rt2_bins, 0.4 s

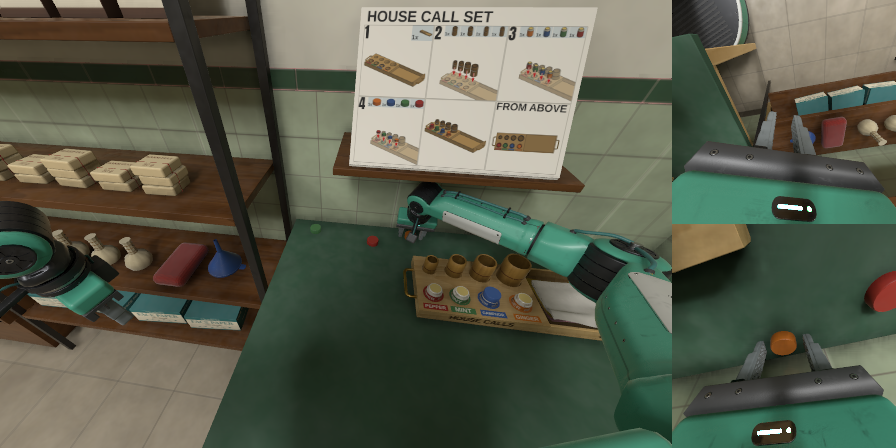R 729 -345 838, 33 -12 -94, 36 93 0, 55. L 439 339 999, 13 -1 -99, 59 81 7, 24. Base. Head -8 40. Camera 139 -11 1415, 76 -11 -65, -14 -99 0

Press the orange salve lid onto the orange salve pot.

0 129 128 128 128 128 128 128 128 128 128 128 128 128 200 128 128 128 128 128
